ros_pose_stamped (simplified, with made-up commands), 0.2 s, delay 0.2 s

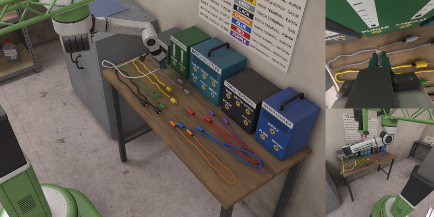R 858 128 880, 35 -4 -93, -9 -100 0, 15. Base. Camera -157 -1146 2085, 45 57 -68, 77 -63 -2
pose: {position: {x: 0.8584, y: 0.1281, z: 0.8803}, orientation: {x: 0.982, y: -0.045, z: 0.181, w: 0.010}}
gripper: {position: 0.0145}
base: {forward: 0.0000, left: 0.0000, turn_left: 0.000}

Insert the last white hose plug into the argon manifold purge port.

pose: {position: {x: 0.8689, y: 0.1243, z: 0.8808}, orientation: {x: 0.982, y: -0.047, z: 0.184, w: 0.011}}
gripper: {position: 0.0001}
base: {forward: 0.0001, left: 0.0000, turn_left: 0.000}
